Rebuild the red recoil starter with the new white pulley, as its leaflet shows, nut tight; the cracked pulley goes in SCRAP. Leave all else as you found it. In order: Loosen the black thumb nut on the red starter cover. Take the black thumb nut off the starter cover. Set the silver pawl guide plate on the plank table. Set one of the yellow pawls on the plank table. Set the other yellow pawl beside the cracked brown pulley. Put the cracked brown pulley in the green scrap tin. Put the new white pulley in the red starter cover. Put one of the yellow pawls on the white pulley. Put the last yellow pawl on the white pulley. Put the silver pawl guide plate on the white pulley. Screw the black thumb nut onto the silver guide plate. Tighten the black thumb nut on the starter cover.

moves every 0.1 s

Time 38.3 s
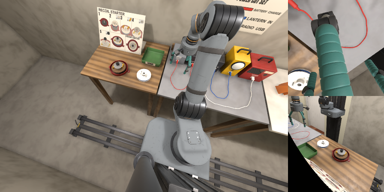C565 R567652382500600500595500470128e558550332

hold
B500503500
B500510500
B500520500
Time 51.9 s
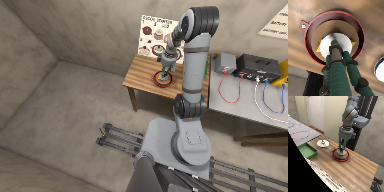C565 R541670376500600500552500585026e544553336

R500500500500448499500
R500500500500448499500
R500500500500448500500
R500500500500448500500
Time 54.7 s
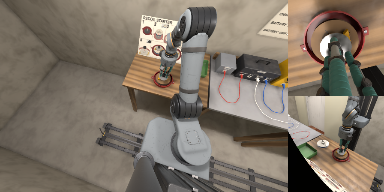C565 R541670376500600499600500508037e543553336

R500500500500552499500
R500500500500552500500
R500500500500553500500
R500500500500553500500
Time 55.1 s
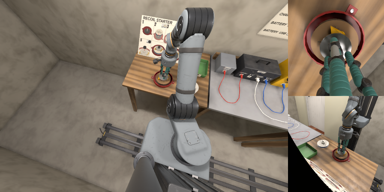C565 R541670375500600499575500434037e541553336

R500500500500552499500
R500500500500552499500
R500500500501553499500
R500500500501553500500
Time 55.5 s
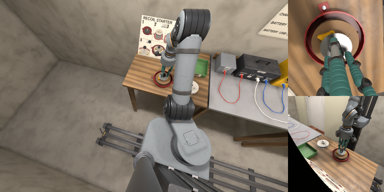C565 R541670376500600500505500400037e539554335

R499500500500553500500
R500500500500553500500
R500500501500552499500
R500500500500552499500
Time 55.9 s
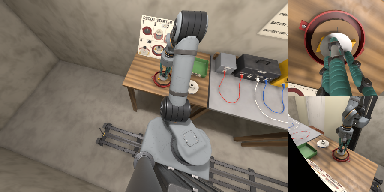C565 R541670376500600499431500427037e537555335

R500500500500553500500e493505496
R500500500500550500500
R499500500500538499500
R500500500500524499463
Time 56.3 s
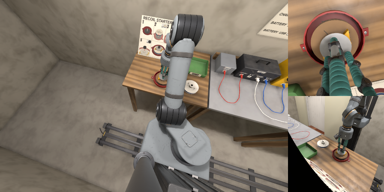C565 R541670376500600499402500480037e535556333

R501500500500511500500
R500500500500503500500
hold
hold
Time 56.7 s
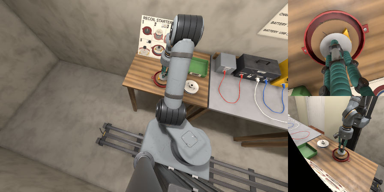C565 R541670376500600499400500490027e535557333

R500500500500477500500
R500500500500455500500
R500500500500448500500
R500500500500447500500
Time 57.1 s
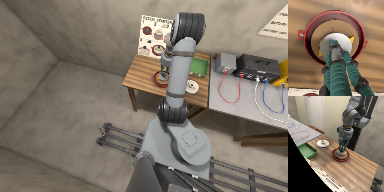C565 R541670375500600500425500433026e535556334

R500500500500447500500
R500500500500447500500
R500500500500448500500
R500500500500448500500
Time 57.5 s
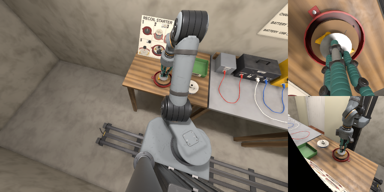C565 R541670375500600500486500401026e537554335

R500500500500447500500
R500500500500447500500
R500500500500448500500
R500500500500448500500
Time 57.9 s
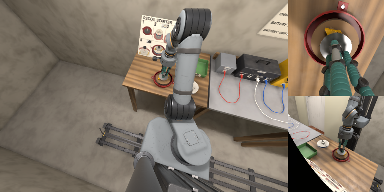C565 R541670376500600500569500428026e539554335

R500500500500447500500
R500500500500447500500
R500500500500447500500
R500500500500447500500
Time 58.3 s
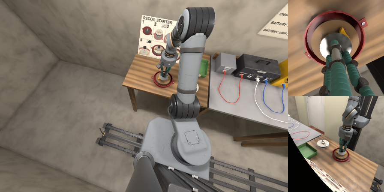C565 R541670376500600500599500490026e541553336

R500500500500447500500
R500500500500448500500
R500499500500448500500
R500499500500447500500
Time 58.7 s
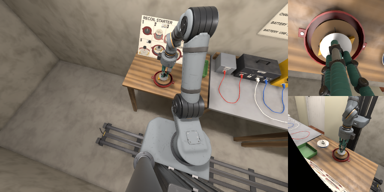C565 R541670376500600500570500572026e544553336

R500499500500447500500
R500500500500448500500
R500500500500448500500
R500500499500447500500
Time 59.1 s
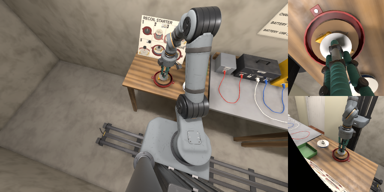C565 R541670376500600500497500600026e546553336

R500499499500447500500
R500499499500447500500
R500500499500447500500
R500500499500450500500
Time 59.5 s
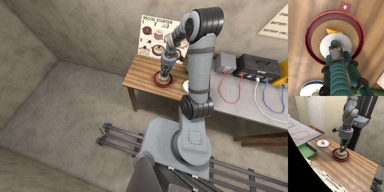C565 R541669376500600500426500568026e548553336

R500500499500462500500
R500500499500476500511
R500500499500489500500
R500500499500497500500
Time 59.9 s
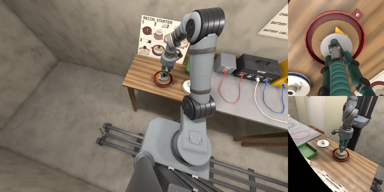C565 R541669375500600500409500542031e548554336

hold
hold
hold
R500500501500522500500
